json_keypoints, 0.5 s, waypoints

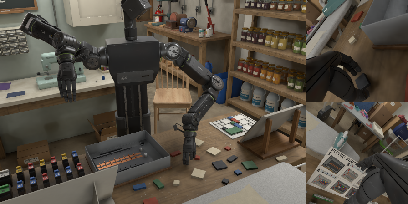R 491 -288 461, 0 0 -100, 100 0 0, 81, tips 13 -10 103, 18 89 104, 3 90 105, -11 90 102, -24 88 86. L 414 188 19, 0 0 -100, -92 39 0, 38, tips 13 -14 105, 20 -64 105, 5 -64 105, -8 -34 56, -18 -33 50. Base. Camera 1478 -191 837, -90 19 -41, 22 98 -3
{"right": {"points": [490.8, -287.7, 580.9, 440.2, -287.6, 461.0, 540.8, -287.6, 460.8], "thumb": [12.5, -10.4, 103.3], "index": [17.7, 89.0, 104.3], "middle": [3.3, 89.6, 105.3], "ring": [-10.5, 89.9, 102.2], "little": [-23.7, 87.8, 85.8]}, "left": {"points": [414.4, 187.9, 139.0, 387.4, 199.8, 19.1, 440.7, 177.0, 18.8], "thumb": [12.6, -13.9, 104.7], "index": [19.8, -64.4, 105.2], "middle": [5.4, -64.4, 105.0], "ring": [-8.3, -34.1, 55.8], "little": [-18.0, -33.2, 50.3]}, "base": [0.0, 0.0, 0.000]}

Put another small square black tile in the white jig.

{"right": {"points": [490.5, -287.5, 581.0, 439.9, -287.4, 461.2, 540.5, -287.4, 460.9]}, "left": {"points": [414.3, 188.3, 133.4, 394.5, 197.1, 13.5, 433.6, 180.4, 13.4], "thumb": [12.7, -19.4, 104.6], "index": [19.9, -53.5, 105.2], "middle": [5.4, -53.5, 105.1], "ring": [-9.1, -34.0, 55.3], "little": [-18.0, -32.2, 50.3]}}
